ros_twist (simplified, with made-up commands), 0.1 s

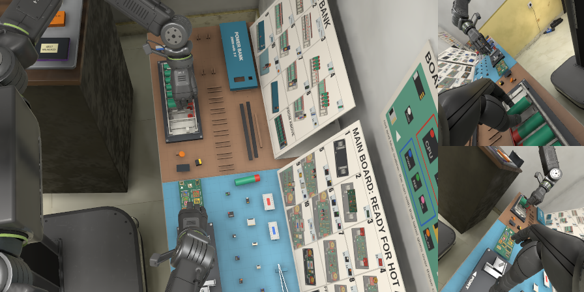R 409 -101 935, 0 0 -100, 9 100 0, 81, tips 13 -10 103, 18 89 104, 3 90 105, -11 90 102, -24 88 86. L 435 254 906, 0 1 -100, 1 100 1, 6, tips 13 -27 104, 13 -53 105, 5 -38 53, -9 -35 47, -18 -35 43. Base. Camera 417 -417 2140, 7 39 -92, 99 -16 1

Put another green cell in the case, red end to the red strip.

right_twist: {linear: {x: 0.000, y: 0.000, z: 0.000}, angular: {x: 0.00, y: 0.00, z: 0.00}}
right_gripper: {position: 0.081}
right_thumb: {thumb_x: 0.000, thumb_y: 0.000, thumb_z: 0.000}
right_index: {index_x: 0.000, index_y: 0.000, index_z: 0.000}
right_middle: {middle_x: 0.000, middle_y: 0.000, middle_z: 0.000}
right_ring: {ring_x: 0.000, ring_y: 0.000, ring_z: 0.000}
right_little: {little_x: 0.000, little_y: 0.000, little_z: 0.000}
left_twist: {linear: {x: -0.003, y: 0.003, z: -0.002}, angular: {x: 0.00, y: 0.00, z: 0.00}}
left_gripper: {position: 0.000}
left_thumb: {thumb_x: 0.000, thumb_y: 0.000, thumb_z: 0.000}
left_index: {index_x: 0.000, index_y: 0.000, index_z: 0.000}
left_middle: {middle_x: 0.000, middle_y: 0.000, middle_z: 0.000}
left_ring: {ring_x: 0.000, ring_y: 0.000, ring_z: 0.000}
left_little: {little_x: 0.000, little_y: 0.000, little_z: 0.000}
cmd_vel: {linear: {x: 0.000, y: 0.000}, angular: {z: 0.00}}
